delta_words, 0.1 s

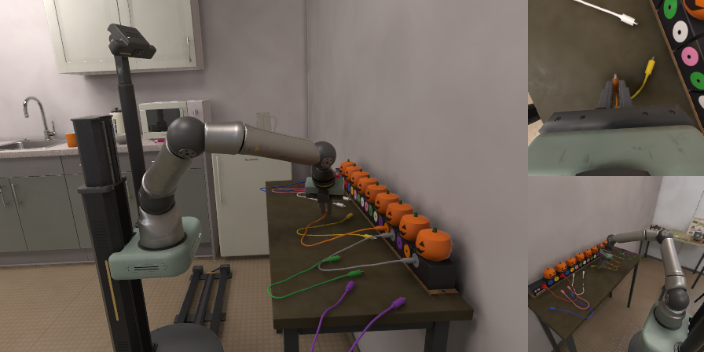R 182 381 961, 14 89 43, 95 0 -31, 10. Base. Camera 418, -1 26 97, 100 5 0

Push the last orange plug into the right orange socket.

R up 30 near 28 cw 4 close 10 B500500500
